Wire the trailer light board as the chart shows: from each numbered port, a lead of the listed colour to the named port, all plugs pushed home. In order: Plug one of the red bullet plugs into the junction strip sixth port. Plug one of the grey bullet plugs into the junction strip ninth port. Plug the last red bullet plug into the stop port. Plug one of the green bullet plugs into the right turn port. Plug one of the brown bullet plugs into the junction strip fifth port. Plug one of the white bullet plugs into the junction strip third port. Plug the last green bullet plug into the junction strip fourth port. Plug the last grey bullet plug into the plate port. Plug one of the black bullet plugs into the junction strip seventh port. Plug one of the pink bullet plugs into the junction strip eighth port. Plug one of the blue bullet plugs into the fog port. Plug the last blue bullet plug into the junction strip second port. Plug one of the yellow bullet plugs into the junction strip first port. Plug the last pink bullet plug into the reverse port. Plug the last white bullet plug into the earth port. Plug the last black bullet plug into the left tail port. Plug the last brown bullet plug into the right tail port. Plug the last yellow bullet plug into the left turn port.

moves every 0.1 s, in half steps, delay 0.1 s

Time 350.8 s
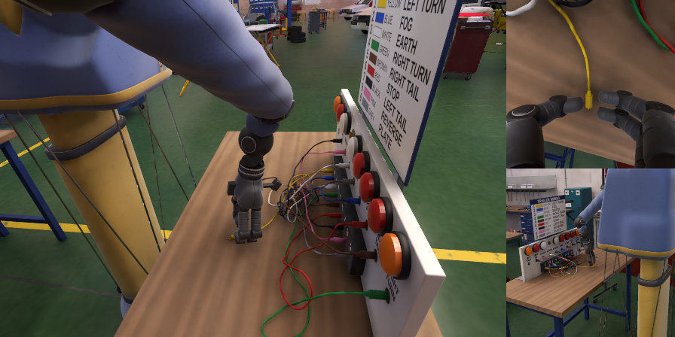C532 R479630381479598494529500404021t500477658i515521660m485521660e466484303

R499520503500498500500e506510506
R497510504e496508497
R499502503e493508495
R499502503e496504497
Ri500501502e496504497
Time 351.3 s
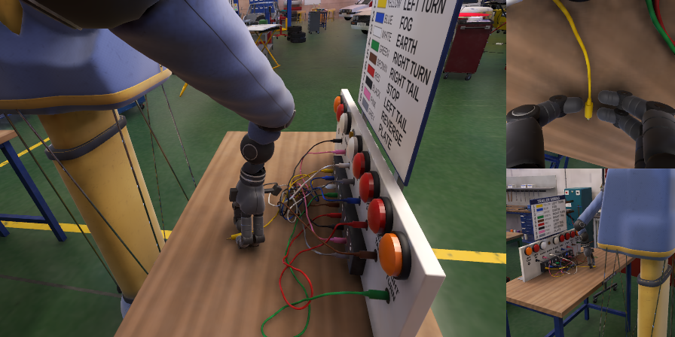C532 R480634381479598493531500405021t500477658i515520659m485521660e469487305

hold
hold
R497500504500500500500t500504500i500498502m500495499
Rt500505500i500497502m500495500
Rm500495500
Rt500504500i500497501m500495500
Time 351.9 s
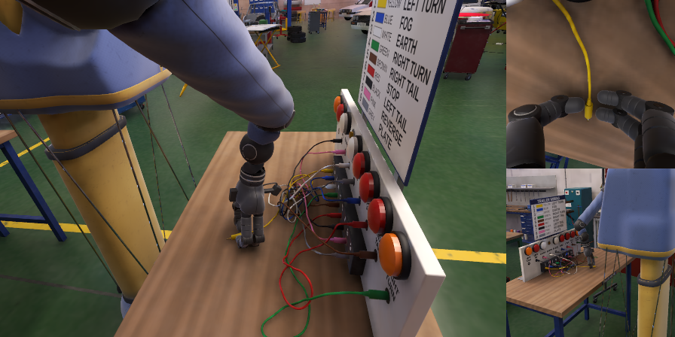C532 R480634381480598493531500405015t500480658i515519659m485518660e469487305

Ri500497501m500495500
Rt500503500i500497502m500495500
Rt500503500i500497502m500498500
Rt500499500i500497502m500500499
Ri500496501m500500499
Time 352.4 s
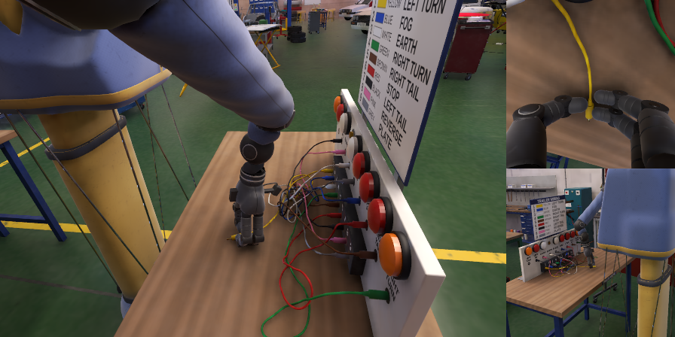C532 R480634381480598493531500405007t500484659i515514659m485513661e469487305

Ri500496501
Rt500499500i500496501
Ri500497501
Ri500497501
Ri500497501
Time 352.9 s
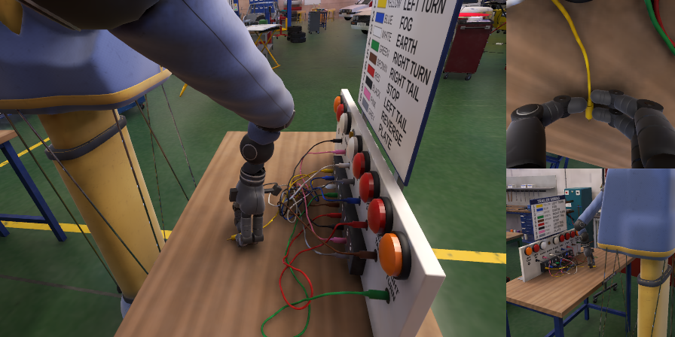C532 R480635381480598493531500405006t500483659i515509659m485513660e469487305

Ri500497501
Ri500497501
Ri500497501
Rt500503499i500501501m500499500
Rt500505498i500499500m500497499
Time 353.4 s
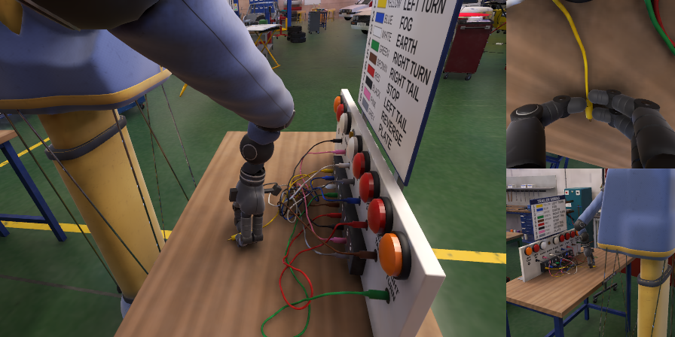C532 R480634381480598493531500405004t500482659i515505659m485513660e469487305

hold
Rt500505498
R499492503m500496498
R499484503t500506497i500498499m500495498
R497476504i500497499
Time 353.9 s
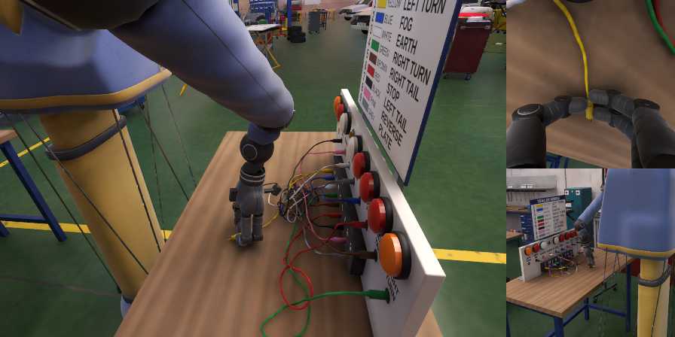C532 R480634381480598493531500405003t500484659i515506659m485513660e469487305

R497472504t500505498
R498468501t500504498i500498499m500496498
R498466501
R498468501
R499476503
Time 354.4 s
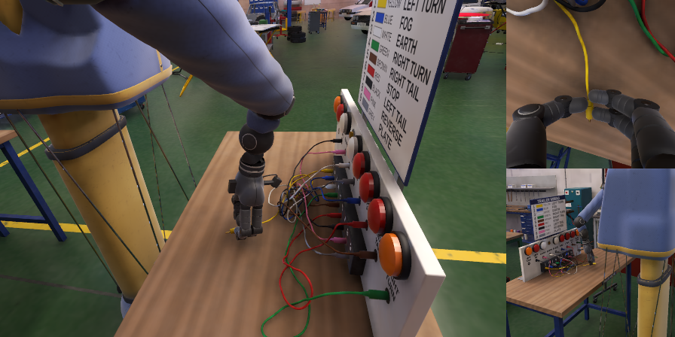C532 R480626382480598493531500405003t500484659i515506660m485513660e467482303

R499486503
hold
hold
hold
R490498498
R480496492
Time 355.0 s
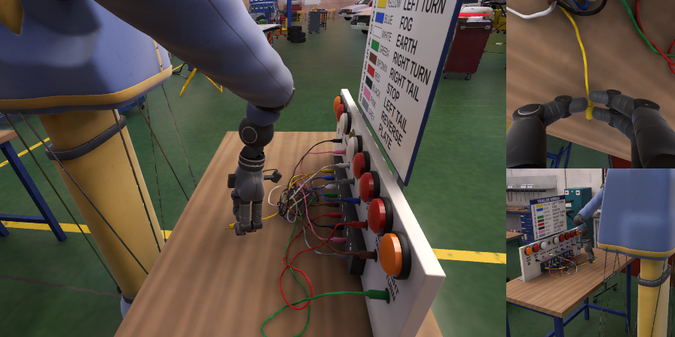C532 R480624382479598493531500405003t500484659i515506660m485513660e467481303

R464494483
R449494477e460496472
R439494471e449494464
R439492471e444496462
R439492471e435504460
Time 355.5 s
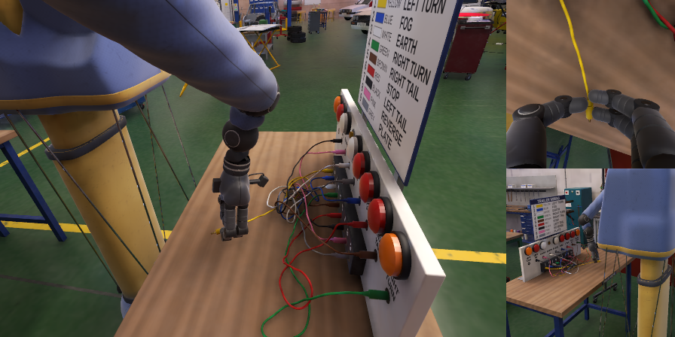C532 R470624376480598493531500405003t500484659i515506660m485513660e459480297

R439492471e419524455
R439492471e418522457
R445494473
R458494481
R474496489
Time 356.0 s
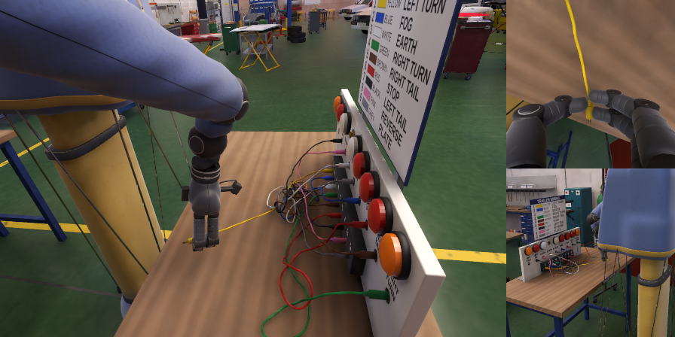C532 R453622368480598494531500405003t500484659i515506660m485513660e439483286

R487496498
R496498500
hold
hold
R505488513
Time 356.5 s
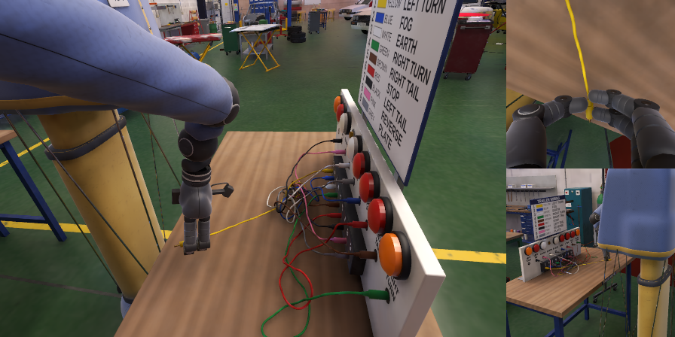C532 R451622366479598493531500405003t500484659i515506660m485513660e438483285

R518478529
R541472555500508500500
R559472577498520501500
R568474584498542501500e577494543
R564478582500560500500t500505497i500497498m500495498e549496528
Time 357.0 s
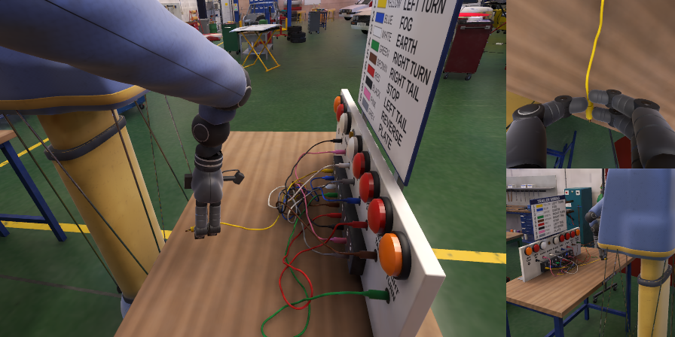C532 R461617379479598495521499402003t500484659i515506660m485513660e455482294

R555482573502570499500t500506497i500496498e525500516
R549484567502572499500t500507496m500494498
R547484563502572499500i500495498m500494497
R550486564502572499500t500508495i500495497m500493496
R550486564500572500500t500509495e511512508
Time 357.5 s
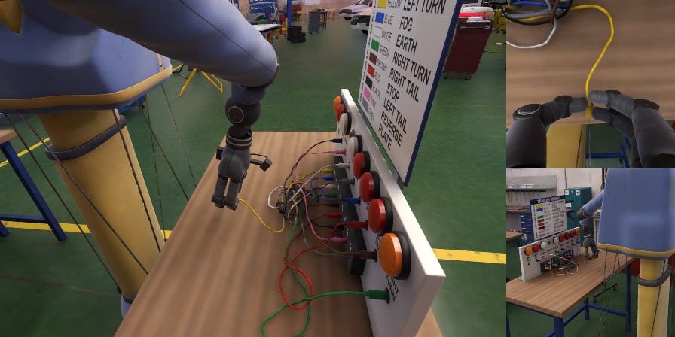C532 R474613396479598507464499407002t500484659i515505660m485513660e461483298

R548488565500574500500i500495497e511512508
R548488565501574497500m500493497e512510510
R550488564501572497500
R547488563500572500500
R547488563502572499500
